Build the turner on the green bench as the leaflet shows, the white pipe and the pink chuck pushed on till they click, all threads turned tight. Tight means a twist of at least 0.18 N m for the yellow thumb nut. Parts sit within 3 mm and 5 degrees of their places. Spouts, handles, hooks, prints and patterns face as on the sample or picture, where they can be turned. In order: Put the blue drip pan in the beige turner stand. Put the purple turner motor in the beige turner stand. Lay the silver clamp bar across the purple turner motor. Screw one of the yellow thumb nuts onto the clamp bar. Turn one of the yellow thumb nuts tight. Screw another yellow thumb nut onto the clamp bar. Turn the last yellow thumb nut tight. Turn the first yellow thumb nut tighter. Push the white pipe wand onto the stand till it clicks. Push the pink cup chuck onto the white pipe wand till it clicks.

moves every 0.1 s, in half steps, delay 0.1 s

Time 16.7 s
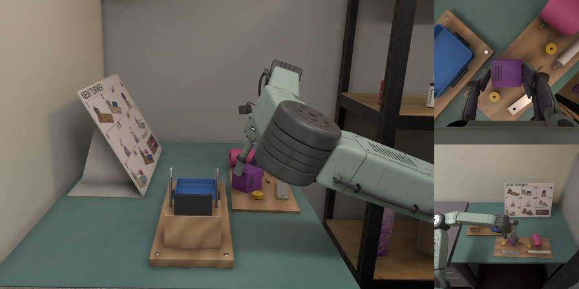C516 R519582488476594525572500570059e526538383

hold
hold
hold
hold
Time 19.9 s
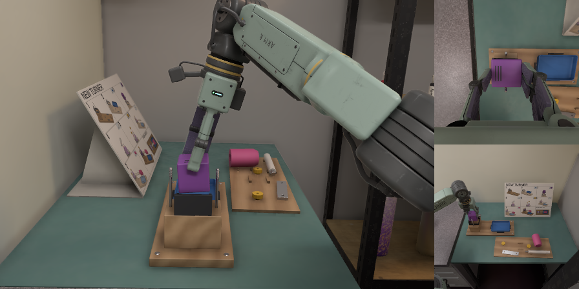C516 R489555417473596499496499600057e549528346

R500526497
R500518497
R497508497
R496502499
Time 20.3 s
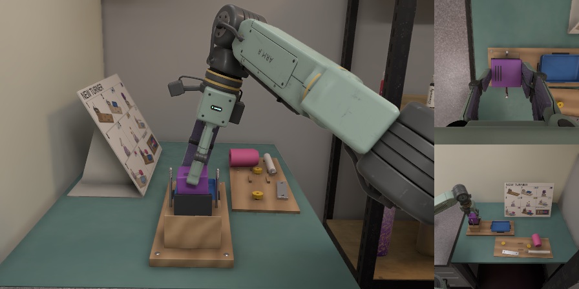C516 R489560417473596499496499600057e549531344

R501504499500500508500
R508510500500500517500
R508516500501500516500
R504520499500500506500
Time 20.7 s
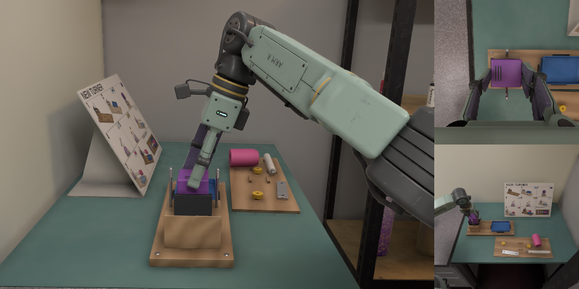C516 R490562417465594499496499600057e551532342

hold
R501502499
R500502500
hold
R500504500500500500512
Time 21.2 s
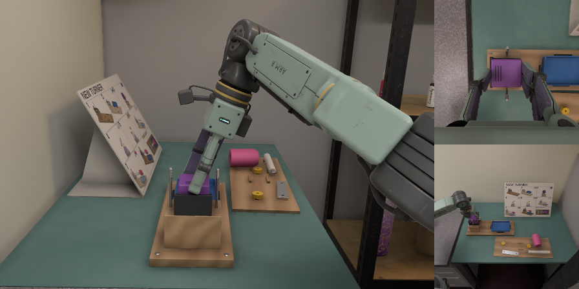C516 R490564417465593499496499600057e552533340

hold
hold
hold
R500496500
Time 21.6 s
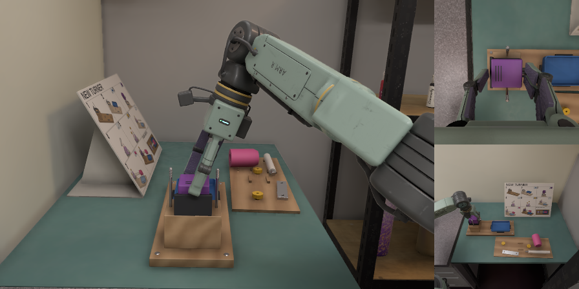C516 R490564417465594499496499600069e552533340

R506486500
R508472500500504500500
R510446502499518501500
R513430507496534501500
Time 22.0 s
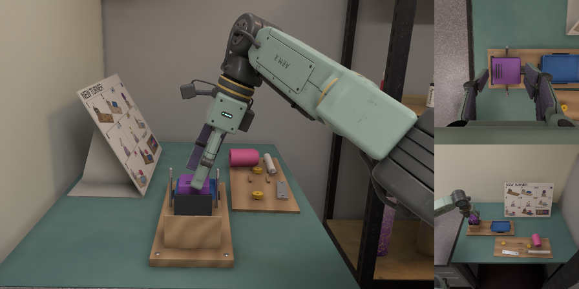C516 R491560417464593500499499600069e552532341

R533448540494548500500
R554482578493556501468e473502527
R568516598490560501500e463510533
R571536598490560501500e459516538
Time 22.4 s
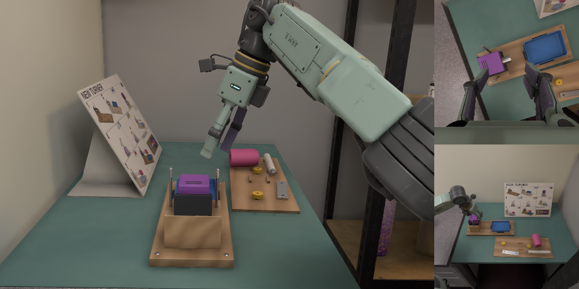C516 R498551425465593508529503596069e550530344

R571546598489560500500
R568548596487560498500
R571550598484562496500
R570548597485560493500
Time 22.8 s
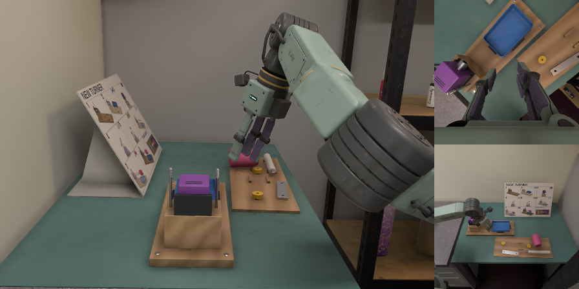C516 R514561449470594514571512569038e541532353

R571548598483560491500
R570548594483560488500
R568550593483560486500
R565552587483558483500e460528608
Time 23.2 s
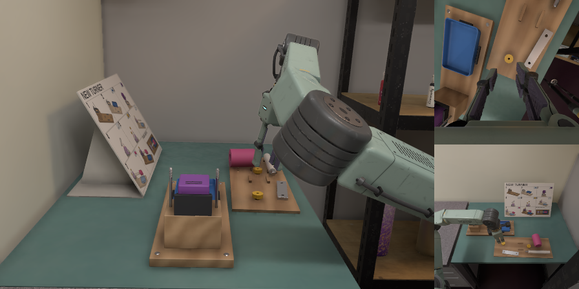C516 R529572469483598512595512530037e531533372

R556552574487552484500e466538594
R540546553492540486500
R524536530496526490500
R511528514499516493500
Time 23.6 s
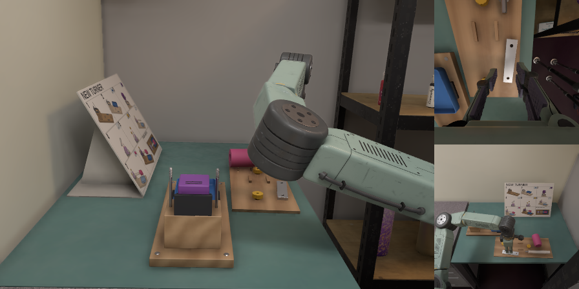C516 R540582484498600506600503494037e524539392

R503516503500508497500
R500508500499504499500
R500504500500502500500
hold
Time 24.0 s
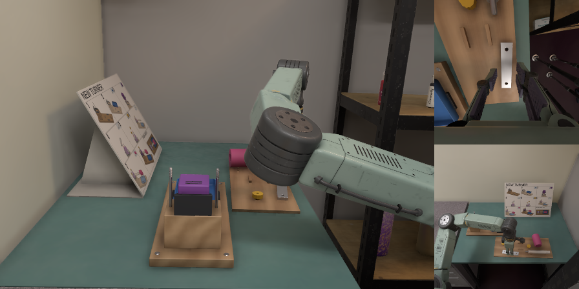C516 R540585485500600505599500489037e523542395

R499500499
hold
R500502500
R500516500
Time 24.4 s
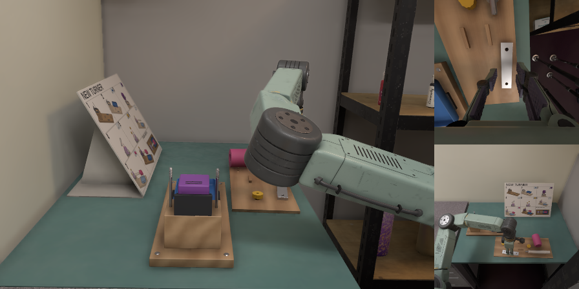C516 R540585485500600505599501488037e523542394

R500530500
R500532503
R500526503
R500516500
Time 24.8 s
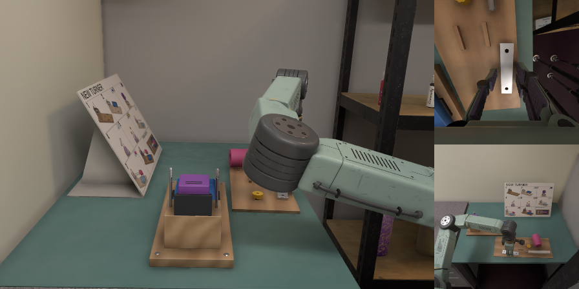C516 R540590485500600505599500489037e522544394

hold
hold
R501500501500500500474
hold
R500500500
